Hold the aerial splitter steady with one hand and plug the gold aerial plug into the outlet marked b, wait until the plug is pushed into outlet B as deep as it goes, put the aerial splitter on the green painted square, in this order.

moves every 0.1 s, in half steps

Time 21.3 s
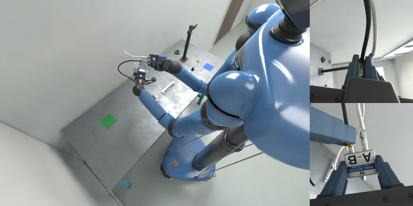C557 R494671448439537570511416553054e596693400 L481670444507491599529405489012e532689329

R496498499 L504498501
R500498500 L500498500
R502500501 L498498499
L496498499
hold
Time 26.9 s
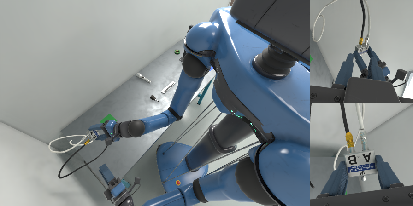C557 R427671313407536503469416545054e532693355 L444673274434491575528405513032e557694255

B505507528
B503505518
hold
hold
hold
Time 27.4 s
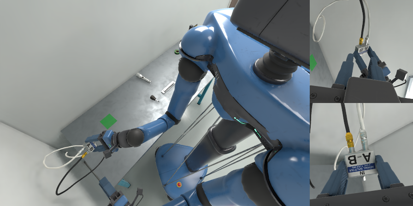C557 R426671302407536497466416543054e529693350 L446673264430491571527405515032e560694252

hold
hold
hold
R497512516500500494500
R496524539500502487500
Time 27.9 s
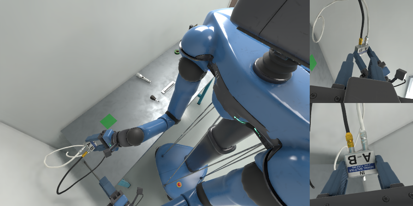C557 R426672303408539497464417543054e529693350 L446673265430491571527405515032e560694252

R493536561498502479500
R491548577498504472500
R489556589499504468500
R487562594500504466500
R488562597499504464500
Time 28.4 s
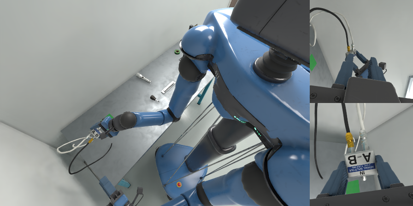C557 R424687325422562499444430545054e530694355 L446673265430491571528405515032e560694252

R489562595499506464500
R488566591499506464500
R487572588496504465500
R486576579491502468500
R485584569486502471500
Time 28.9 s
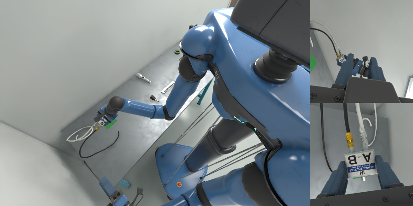C557 R421704348445583498427453550054e522693358 L446673265430491571527405515032e560694252

R481590559482500471500
R480594550479500473500
R480596544479500474500
R480596544479500474500
R479592546482502478500
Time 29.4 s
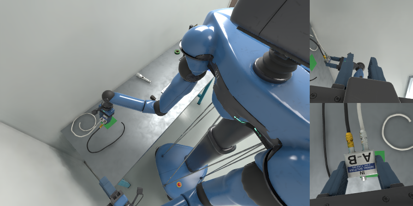C557 R415734364472594479418488556054e510689364 L446673265430491571527405515032e560694252

R476588549485502483500
R476574549493500489500
R479556546499500497500
R485540535500500500500
R491526522
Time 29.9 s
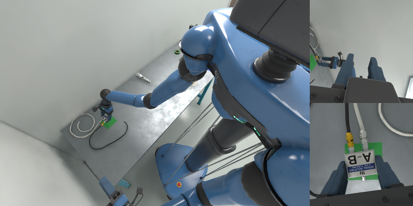C557 R409753377481594471417501556054e496683372 L446673265430491571527405515032e560694252

R494510511
hold
R500498500
hold
R500502500
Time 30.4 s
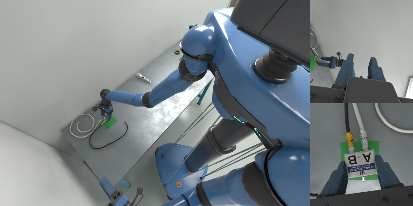C557 R409755378481594471417500556054e495682373 L446673265430491571528405515032e560694252

R504514499
R507528498499502502500
R509536499
R508534500
R506524500
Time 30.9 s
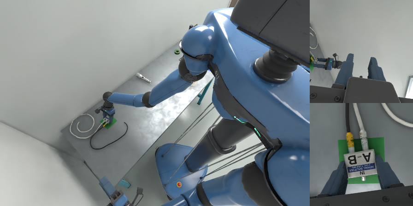C557 R411763378480594471418500557054e495682373 L446673265430491571527405515032e560694252

R502516501
R502514501
R502512501
R500506500
hold
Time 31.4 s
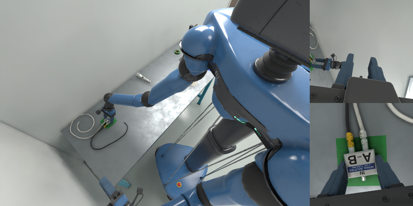C557 R411766378480594471418500557054e493681373 L446673265430491571528405515032e560694252

hold
R500500500500500500522
hold
hold
hold
hold
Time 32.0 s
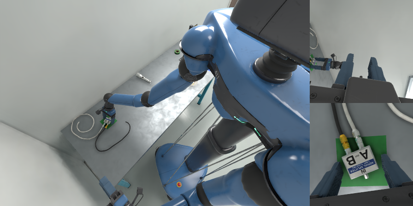C557 R411766378480594471418500557076e493681373 L446673265430491571527405515032e560694252

R500500500
R503490503
R506472508
R510456514
R512444516
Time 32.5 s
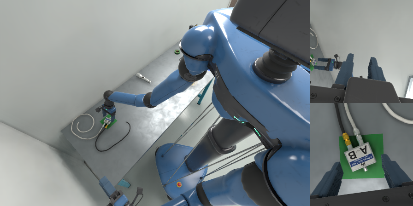C557 R412759380480594471418500557076e497683373 L446673265430491571527405515032e560694252

R512438516
R510434514
R507444511
R504458508
R503476505
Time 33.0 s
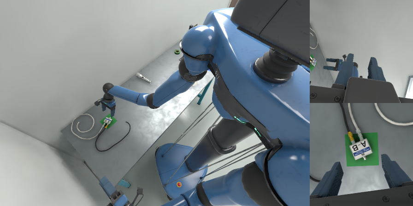C557 R415744383480594472418499557076e501685373 L446673265430491571528405515032e560694252

R501490503
hold
hold
hold
hold
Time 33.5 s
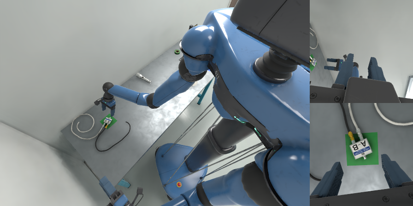C557 R415744383480594471418500557076e501685373 L446673265430491571528405515032e560694252

hold
hold
hold
hold
hold
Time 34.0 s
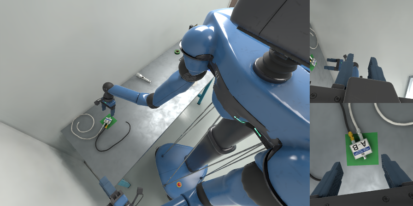C557 R415744383480594471418500557076e501685373 L446673265430491571528405515032e560694252

hold
hold
hold
hold
hold
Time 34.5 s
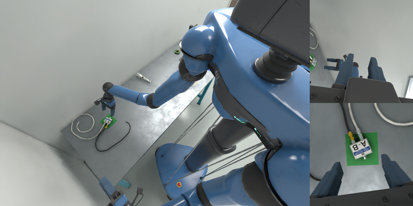C557 R415744383480594471418500557076e501685373 L446673265430491571528405515032e560694252

done
